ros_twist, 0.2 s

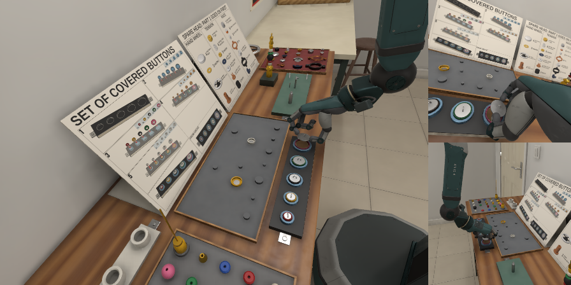R 407 175 41, 4 37 -93, 100 -7 2, 18, tips 17 24 107, 17 69 107, 6 44 67. Camera 253 643 474, 55 -49 -68, -74 -67 -12

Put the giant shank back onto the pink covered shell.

twist: {linear: {x: -0.006, y: -0.007, z: -0.011}, angular: {x: 0.01, y: -0.02, z: -0.01}}
gripper: {position: 0.014}
thumb: {thumb_x: 0.000, thumb_y: 0.000, thumb_z: 0.000}
index: {index_x: 0.000, index_y: 0.000, index_z: 0.000}
middle: {middle_x: 0.000, middle_y: 0.000, middle_z: 0.006}
